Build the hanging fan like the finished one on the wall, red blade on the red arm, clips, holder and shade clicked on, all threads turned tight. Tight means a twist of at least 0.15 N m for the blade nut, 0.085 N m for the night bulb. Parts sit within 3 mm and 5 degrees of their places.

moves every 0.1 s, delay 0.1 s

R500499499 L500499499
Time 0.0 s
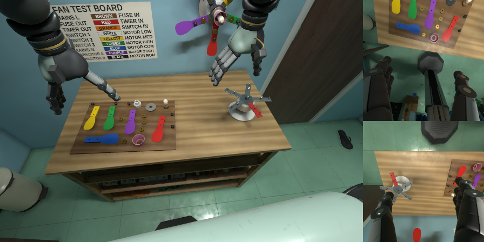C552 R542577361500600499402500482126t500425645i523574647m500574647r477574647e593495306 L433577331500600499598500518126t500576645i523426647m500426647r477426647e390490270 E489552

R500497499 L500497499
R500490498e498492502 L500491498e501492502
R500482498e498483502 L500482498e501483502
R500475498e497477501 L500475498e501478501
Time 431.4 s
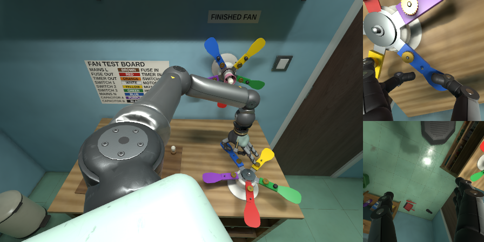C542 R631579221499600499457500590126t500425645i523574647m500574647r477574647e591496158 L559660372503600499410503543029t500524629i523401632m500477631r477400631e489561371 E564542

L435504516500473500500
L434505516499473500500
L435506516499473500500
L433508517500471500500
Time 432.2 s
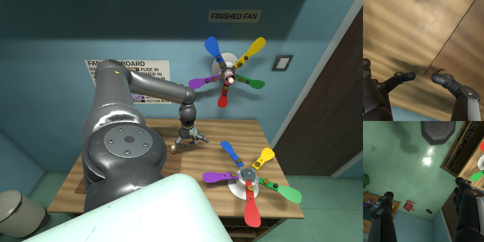C542 R631579221499600499457500590126t500425645i523574647m500574647r477574647e591496158 L503666389503600501408503461030t500524629i523398629m500477631r477400632e442554366 E564542

L436511516500472500500
L435511517500471500500
L436510516500472499500
L435510516500473500500
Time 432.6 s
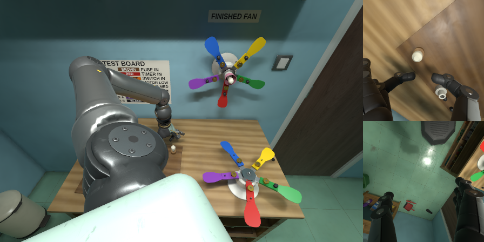C542 R631579221499600499457500590126t500425645i523574647m500574647r477574647e591496159 L475671397502600502433503425030t500524629i523398629m500477631r477400632e430549360 E564542

L436511516500474500500
L441510515500477500500e492503495
L446509514500480500500
L456510511501483500500
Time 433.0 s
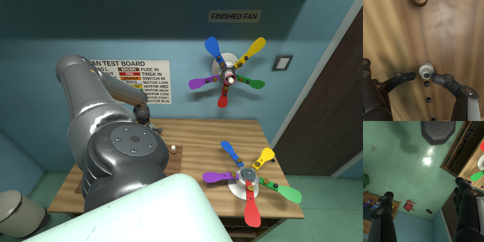C542 R632579221499600499457500590126t500425645i523574647m500574647r477574647e591496159 L448676404501600503467503406030t500524629i523398629m500477631r477400632e425548356 E564542

L465511508501487500500
L480512505501492500500
L491511502
L497507500
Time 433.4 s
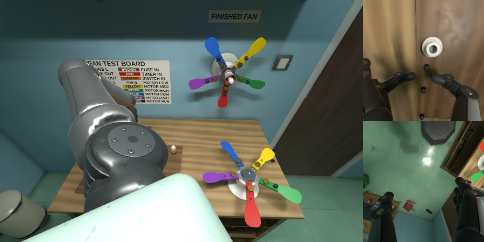C542 R632579221499600499457500590126t500425645i523574647m500574647r477574647e591496159 L433681409501600503486503401030t500524629i523398629m500477631r477400632e426550357 E564542

L499501499500500500500
hold
hold
hold
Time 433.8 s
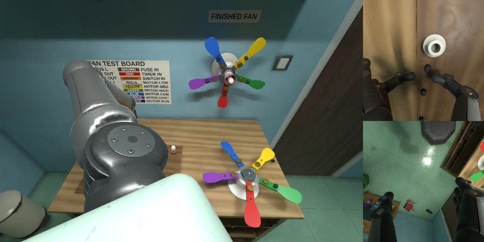C542 R632579221499600499457500590126t500425645i523574647m500574647r477574647e591496158 L432683409501600503487503401030t500524629i523398629m500477631r477400632e427551358 E564542

hold
hold
L501499498
hold
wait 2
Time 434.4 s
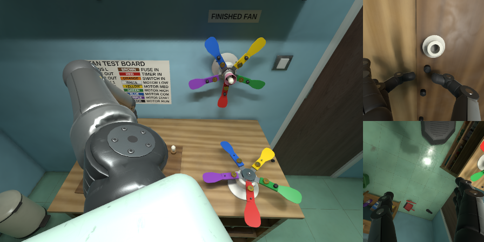C542 R632579221499600499457500590126t500425645i523574647m500574647r477574647e591496158 L432683409501600503487503401030t500524629i523398629m500477631r477400632e427551358 E564542

L499500498
L500502497e506498504
L500503496
L500504495
L499504496500499500500
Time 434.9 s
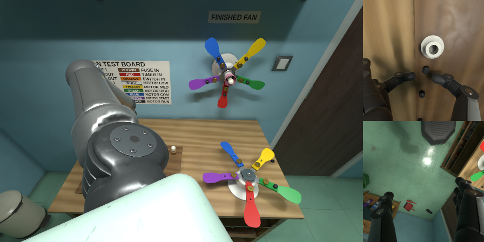C542 R632580221499600499457500590126t500425645i523574647m500574647r477574647e591496158 L432685408501600503487503401030t500524629i523398629m500477631r477400632e429551359 E564542

L499503497
L499503498
L500504499e508500505
L500504499e509501505
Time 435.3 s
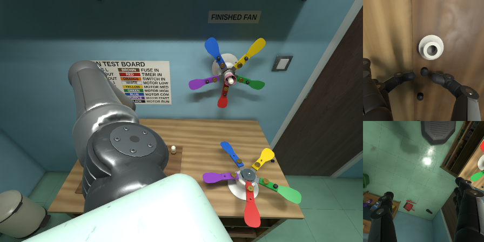C542 R632580221499600499457500590126t500425645i523574647m500574647r477574647e591496158 L432687407501600503488503401030t500524629i523398629m500477631r477400632e430552360 E564542

L500504498e507502505
L500504499
L500504499
L500504499
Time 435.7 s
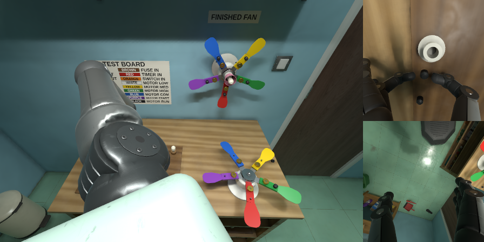C542 R632580221499600499457500590126t500425645i523574647m500574647r477574647e591496158 L432690407501600503488503401030t500524629i523398629m500477631r477400632e433553361 E564542

L499504499
L500503499
L500498499
hold
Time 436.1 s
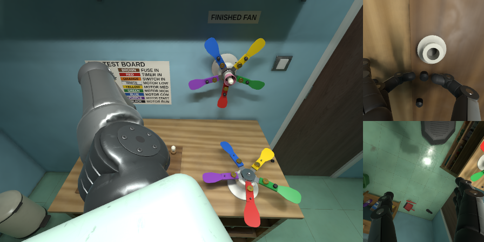C542 R632580221499600499457500590126t500425645i523574647m500574647r477574647e591496159 L432691407500600503488503401029t500524628i523398629m500477631r477400632e434554363 E564542

hold
hold
hold
hold
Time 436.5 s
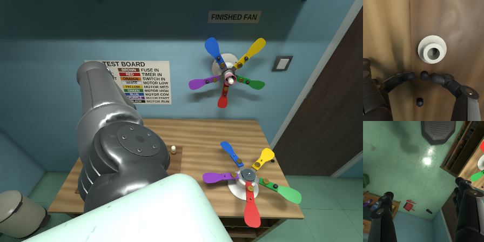C542 R632580221499600499457500590126t500425645i523574647m500574647r477574647e591496158 L432690407501600503488503401029t500524629i523398629m500477631r477400632e434554362 E564542

hold
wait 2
L499499499500501500500t500497500m500503500r500497497
L498499499t500495500m500505500
L498499499500501500500
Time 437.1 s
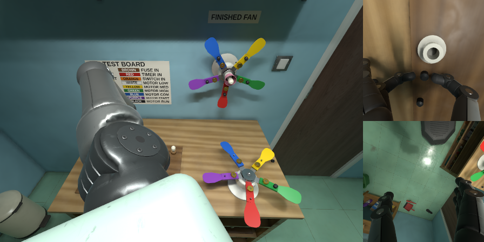C542 R632580221499600499457500590126t500425645i523574647m500574647r477574647e591496158 L432690407501600503487503401028t500523629i523398629m500478631r477400632e434554362 E564542

Lm500505500
Lt500497500m500505500r500497497
Lm500505500
Lt500497500m500505500
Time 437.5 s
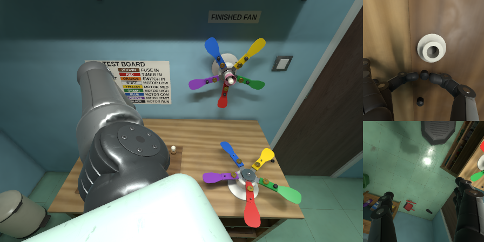C542 R632580221499600499457500590126t500425645i523574647m500574647r477574647e591496158 L432690407501600503486503401018t500519629i523398629m500484631r477401632e434554362 E564542

Lt500497500m500505500
Lt500501500m500501500
Lt500499499i500501501m500503498r500498498
L500497499t500498498i500503503m500505497r500501501
L501486498i500505504r500504503
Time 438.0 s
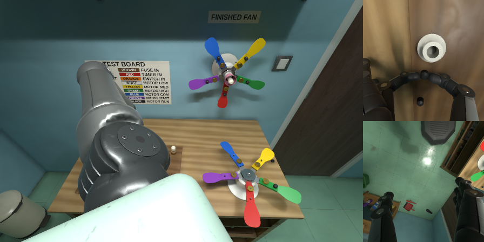C542 R632580221499600499457500590126t500425645i523574647m500574647r477574647e591496158 L432690407501600503486503401014t500518629i523398629m500487631r477401633e434554362 E564542

L504473497500501500500t500496498i500506505m500505498r500504503
L518465492500504500500i500506505r500504503
L535464487500507500500i500506505r500505504
L550471484500511500500i500507505r500506504
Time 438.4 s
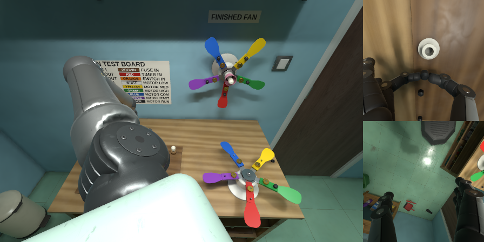C542 R632580221499600499457500590126t500425645i523574647m500574647r477574647e591496158 L436681406501600503484503401012t500518628i523403634m500488630r477406636e427547358 E564542

L558481482500513500500t500497499i500507504r500504503
L562486481500515500500i500507504r500501500
L562487481500516500500i500507504r500501500
L560487481500516500500r500499499
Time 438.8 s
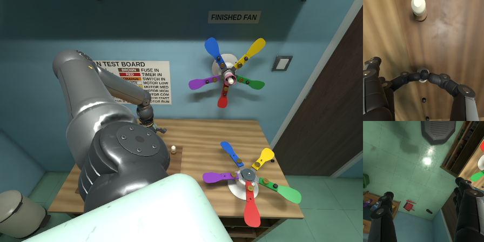C542 R632580221499600499457500590126t500425645i523574647m500574647r477574647e591496159 L459671399501600503465503406012t500517629i523412639m500488630r477409639e426544357 E564542

L561487480500517500500i500505503
L560487480500518500500
L561487480500518500500
L562487478499518500500
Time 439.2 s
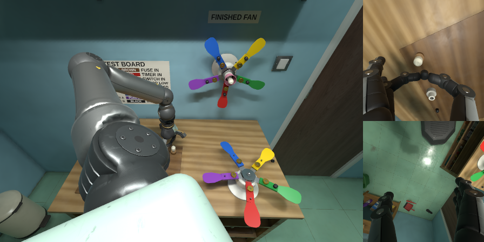C542 R631580221499600499457500590126t500425645i523574647m500574647r477574647e591496158 L486666390502600503443503418012t500517629i523417642m500488630r477413641e432548361 E564542

L560488476499519500500
L557489472500519500500
L556489467500519500500
L553490463501519500500
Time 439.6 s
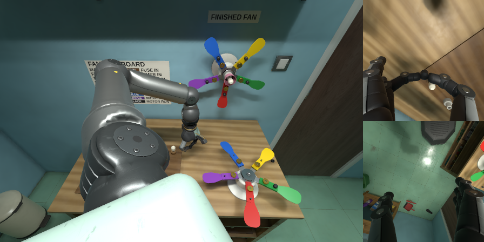C542 R631580221499600499457500590126t500425645i523574647m500574647r477574647e591496158 L512661380502600502422503438012t500517629i523418643m500488630r477413641e446555367 E564542

L551492458500520500500
L547494455500520500500e548515507
L545495452500520500500e551511505
L542496449500520500500e553510502
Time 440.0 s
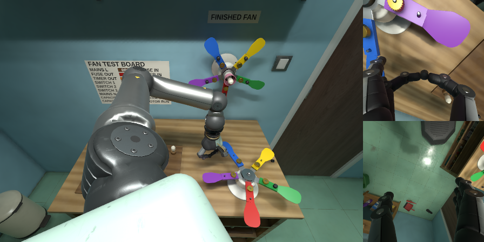C542 R631580221499600499457500590126t500425645i523574647m500574647r477574647e591496158 L533658363503600501407503463012t500517629i523418643m500488630r477413641e464562371 E564542

L539497446500521500500e557503499
L537497446500521500500e561493496
L536497449500520500500e563485492
L533498452501519500500e561484488
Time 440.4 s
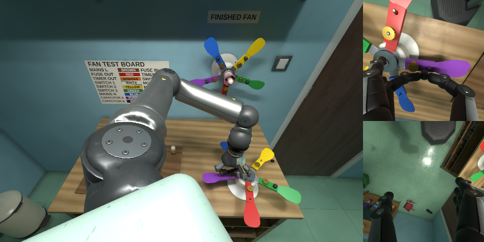C542 R631580221499600499457500590126t500425645i523574647m500574647r477574647e591496158 L551657340503600500400503494012t500517629i523418643m500488630r477413641e487563371 E564542

L529499458501516500500e553488485
L524502465500513500500e542495485
L518505473500510500500
L510508484500506500500
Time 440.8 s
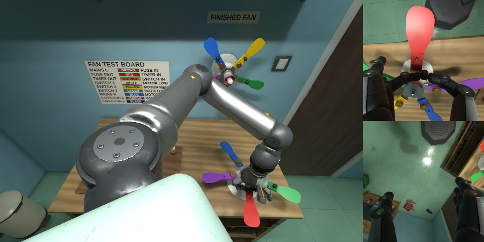C542 R631580221499600499457500590126t500425645i523574647m500574647r477574647e590496159 L564658322502600500402502519012t500517629i523418643m500488630r477413641e510558365 E564542

L504510492
L500507498
L499502500499500499500
hold
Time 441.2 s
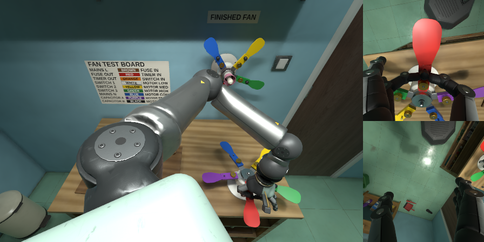C542 R631580221499600499457500590126t500425645i523574647m500574647r477574647e590496158 L567661317502600500403502524012t500517629i523418643m500488630r477413641e516560362 E564542

hold
hold
hold
L498499500
hold
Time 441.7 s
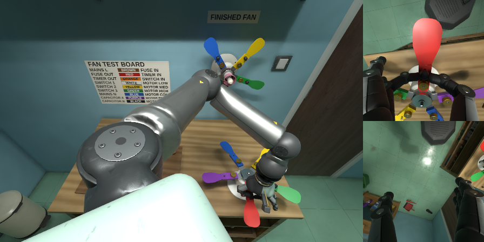C542 R631580221499600499457500590126t500425645i523574647m500574647r477574647e590496158 L567661317503600499403503524012t500517629i523418643m500488630r477413641e515560363 E564542

hold
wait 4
L499500500
L499502502
L500504503
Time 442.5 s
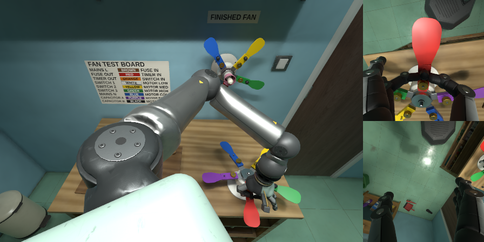C542 R631580221499600499457500590126t500425645i523574647m500574647r477574647e590496158 L567662317503600499403503524012t500517629i523418643m500488630r477413641e515560363 E564542

L500504502
L499504500
L499504500
L499504500
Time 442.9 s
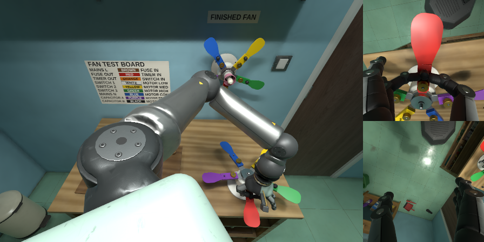C542 R631580221499600499457500590126t500425645i523574647m500574647r477574647e590496158 L567664318503600499403503524012t500517629i523418643m500488630r477413641e515561363 E564542

L499504499
L499504499
L499505500
L499504501
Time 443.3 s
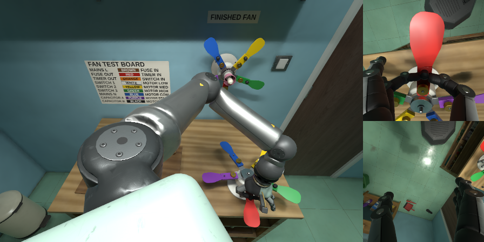C542 R631580221499600499457500590126t500425645i523574647m500574647r477574647e590496158 L567666318503600499403503524012t500517629i523418643m500488630r477413641e515563362 E564542

L499502500
L499499499m500505498
hold
hold
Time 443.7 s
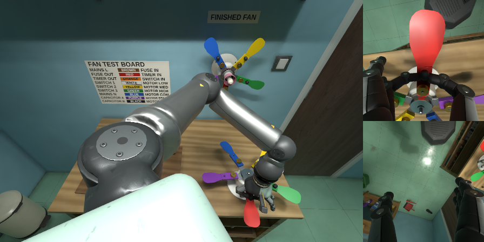C542 R631580221499600499457500590126t500425645i523574647m500574647r477574647e590496158 L567666318503600499403503524010t500516628i523418643m500489630r477413641e515563362 E564542

hold
hold
hold
Lt500499500m500502499r500498499
L499499499500499500500t500500499m500500501r500499500
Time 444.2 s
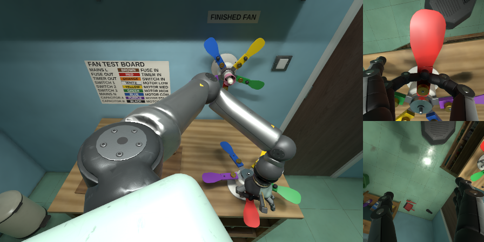C542 R631580221499600499457500590126t500425645i523574647m500574647r477574647e590496158 L567666318503600499403503524009t500516628i523418643m500489630r477413641e515563362 E564542

Lt500501500m500499500
hold
Lt500501500m500499499
L498498501t500502500i500499499m500498500r500498499
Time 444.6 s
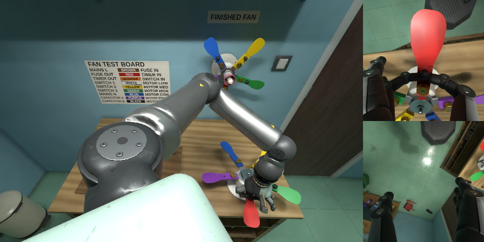C542 R631580221499600499457500590126t500425645i523574647m500574647r477574647e590496158 L567666318503600499403503523011t500517628i523418643m500488630r477413642e515563362 E564542

L495488504500499500500t500506500i500497499m500494500r500497498
L491479511500496500500t500509500i500489494m500489500r500493495
L479481526500490500500t500506501i500485491m500491500r500493495
L468490540500483500500t500503501i500487491r500493494
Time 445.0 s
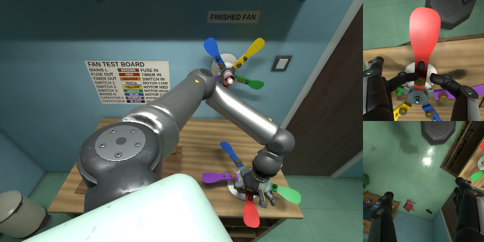C542 R631580221499600499457500590126t500425645i523574647m500574647r477574647e590496158 L565661322503600499402503519024t500523628i523411640m500481630r477410639e511561364 E564542

L462496549500479500500i500491493r500492494
L460500551500477500500i500495496r500492493e446495513
L459502553500476500500i500496496r500493494e446494509
L461501550500478500500e448495505
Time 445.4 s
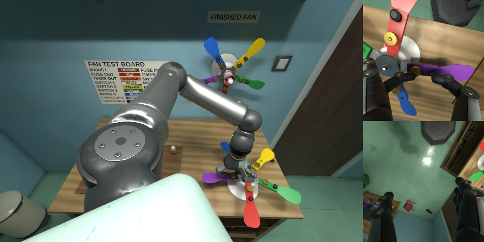C542 R631580221499600499457500590126t500425645i523574647m500574647r477574647e591496158 L549659343503600500401503487029t500524629i523401633m500477630r477400632e490558371 E564542

L459502548500478500500i500496497r500496496e450497501
L457502548500477500500r500496496e451497498
L455503544500478500500e455497495
L451504541501478500500
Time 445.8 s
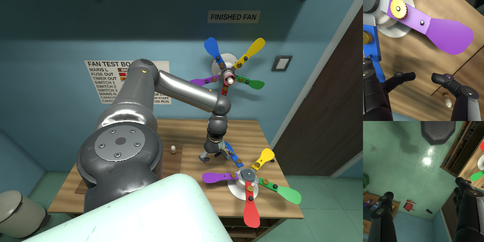C542 R631580221499600499457500590126t500425645i523574647m500574647r477574647e591496158 L531660365503600501411503454029t500524629i523399630m500477630r477401633e466556372 E564542

L448505536501479500500
L445506532500479500500
L443507528500479500500r500496496
L441508524500478500500
